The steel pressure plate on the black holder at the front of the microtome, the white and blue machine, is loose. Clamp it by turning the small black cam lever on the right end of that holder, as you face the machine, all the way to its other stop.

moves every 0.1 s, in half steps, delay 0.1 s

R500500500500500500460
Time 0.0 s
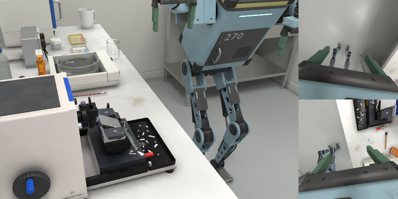C530 R520567479499600500406500465110e482525545 L633592502500600499407500464110e700548540

R490510492499500503460
R474524481498500504460
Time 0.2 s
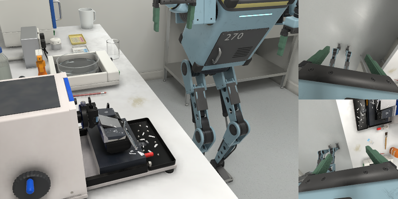C530 R519567479499600500406499465097e482525545 L633592502500600499407500464110e700548540

R455542467497500507460
R442558456496500509460
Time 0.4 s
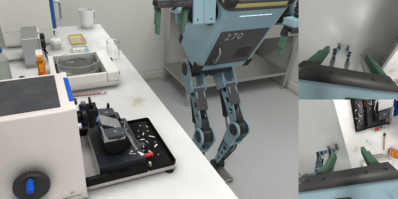C530 R516570476497600499407497465069e482526544 L633592502500600499407500464110e700548540

R434568452496500512460
R433568450496498512460
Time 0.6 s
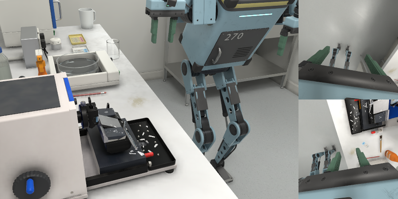C530 R509577471494600498407493465040e480529542 L633592502500600499407500464110e700548540

R434568452495498510468
R434572454495500510500
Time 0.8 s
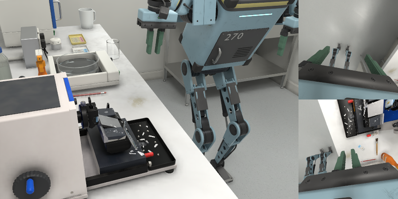C530 R502584466489599497407489464011e479533540 L633592502500600499407500464110e700548540

R433574457494500513500e494526480
R434576459494500513500e496526479
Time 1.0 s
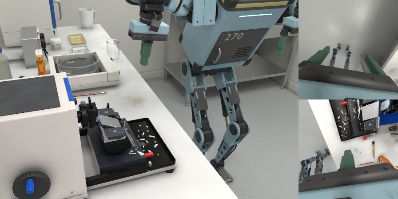C530 R495593461486599495408485464000e478537537 L633592502500600499407500464110e700548540

R442572463495500510500
R449568471495500510500
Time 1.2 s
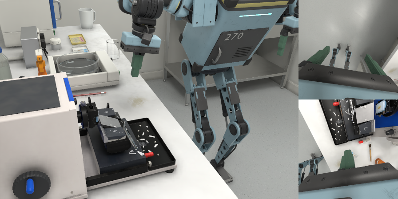C530 R488601457481598493409480465000e478540535 L633592502500600499407500464110e700548540

R458554479496498509500
R472540485497498507500
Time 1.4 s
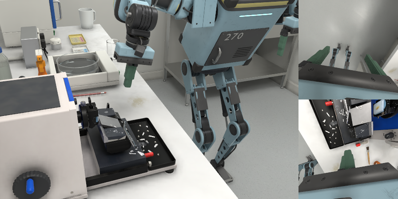C530 R483608454478597492410476465000e477543533 L633592502500600499407500464110e700548540

R485522491
hold
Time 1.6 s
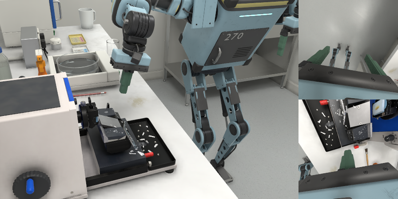C530 R480611452476597491410474464000e477545532 L633592502500600499407500464110e700548540

hold
hold
R500500500
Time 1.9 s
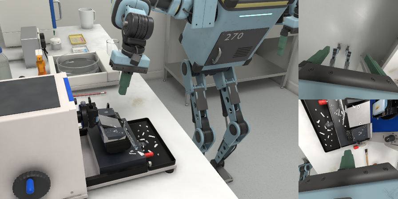C530 R480612452476597491410474464000e477546532 L633592502500600499407500464110e700548540

R497504499
R487516494500502500500
R476528489498504501500
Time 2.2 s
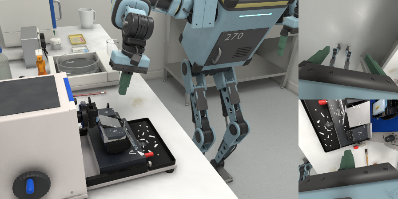C530 R480612452476597491410474464000e477546532 L633592502500600499407500464110e700548540

R470530486
R470526486
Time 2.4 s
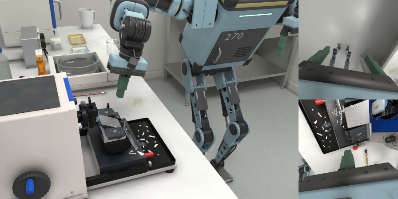C530 R477615451475596491410474466000e477548531 L633592502500600499407500464110e700548540

R471518488
R475510490
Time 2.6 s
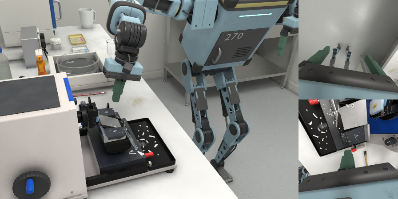C530 R474618450475596491410474466000e476550530 L633592502500600499407500464110e700548540

R478504490
R478504490500500500500
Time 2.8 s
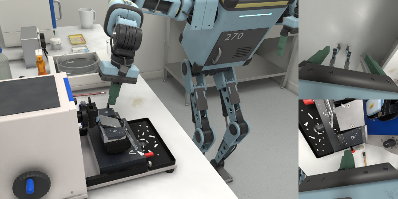C530 R471619448476596491410474466000e476552529 L633592502500600499407500464110e700548540

R478506490
R479506492
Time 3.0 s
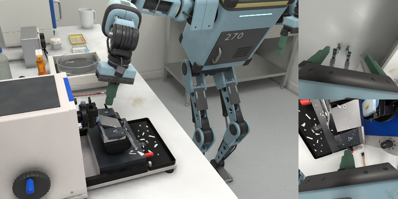C530 R469619448476597491410474466000e477552528 L633591502500600499407500464110e700548540

R482506495
R487506494
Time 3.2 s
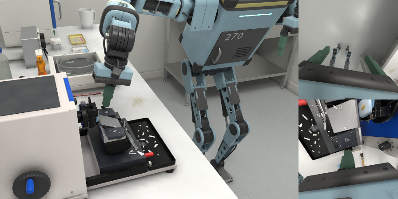C530 R467620447476597491410474466000e477553528 L633592502500600499407500464110e700548540

R491506496
R493506497
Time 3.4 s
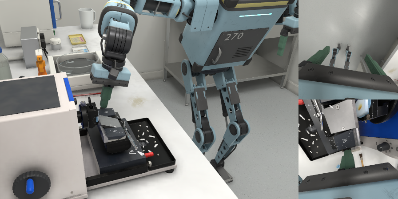C530 R465621446476597491410474466000e477553527 L633592502500600499407500464110e700548540

hold
hold
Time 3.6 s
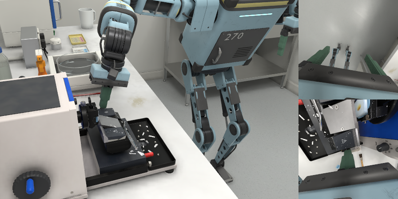C530 R465621446476597491410474466000e477553527 L633591502500600499407500464110e700548540

R496504498500500500540
R499494498500500500540
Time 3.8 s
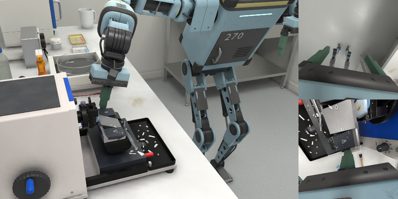C530 R465621446476597491410474466000e477553527 L633591502500600499407500464110e700548540

R501478502500500500540
R518454505500500500540
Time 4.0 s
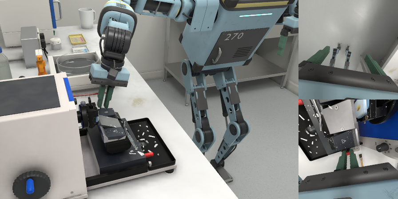C530 R465620446476597491410474466018e477553527 L633592502500600499407500464110e700548540

R531436511500500500540e504464514
R540430515500500500540
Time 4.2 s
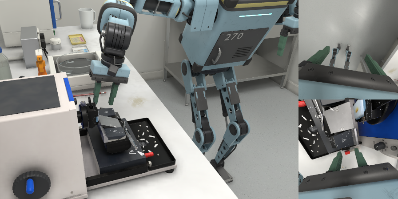C530 R466616446476597491410474466047e477552528 L633592502500600499407500464110e700548540

R541432517500500500540
R537444514500500500535
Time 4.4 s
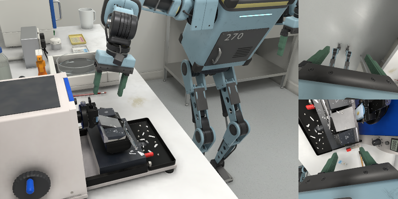C530 R470608448476597490410474466075e478547530 L633592502500600499407500464110e700548540

R532456513
R522470510
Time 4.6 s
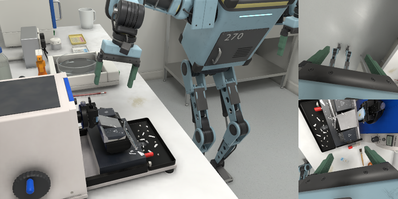C530 R475602449476597490410474466104e478544531 L633591502500600499407500464110e700548540

R514482503
R506494501
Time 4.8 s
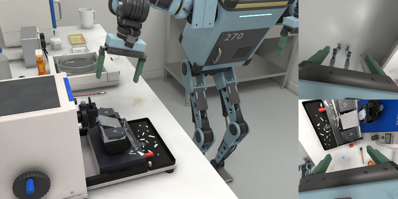C530 R477598451476597490410474466110e478542532 L633592502500600499407500464110e700548540

R501498502
hold
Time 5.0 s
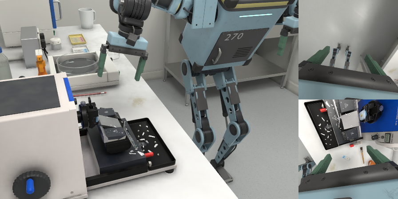C530 R478597451476597490410474466110e478541532 L633592502500600499407500464110e700548540

hold
hold
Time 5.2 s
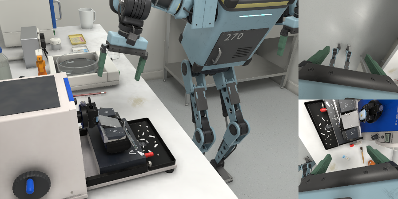C530 R478597451476597490410474466110e478541532 L633592502500600499407500464110e700548540

hold
hold
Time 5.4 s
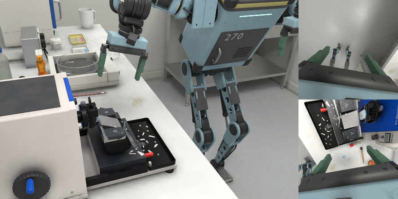C530 R478597451476597490410474466110e478541532 L633592502500600499407500464110e700548540

hold
hold
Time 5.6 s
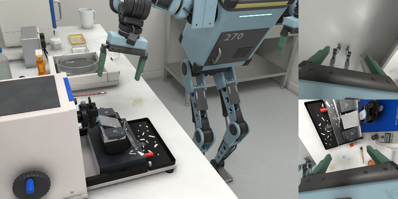C530 R478597451476597490410474466110e478541532 L633592502500600499407500464110e700548540

hold
hold
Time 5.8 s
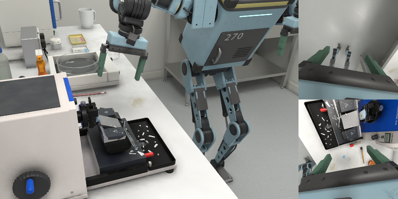C530 R478597451476597490410474466110e478541532 L633592502500600499407500464110e700548540

done
